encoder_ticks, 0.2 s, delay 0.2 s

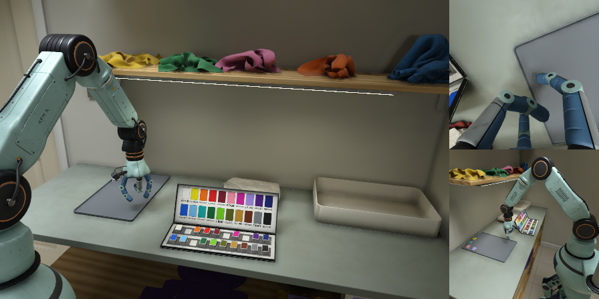R joints 7 35 104 -4 38 -43, 464 -76 880, -6 -5 -100, 77 63 -8, 45, tips 0 28 102, 27 16 147, -28 16 146. Torso joints 289. Base. Camera -494 -592 1476, 91 20 -36, 22 -98 2
2129,2441,3226,1999,2484,1561,45,0,28,102,27,16,147,-28,16,146,289,0,0,2048

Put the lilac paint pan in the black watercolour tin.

2043,2515,3065,2032,2566,1791,46,0,28,102,27,15,147,-27,16,147,289,0,0,2048
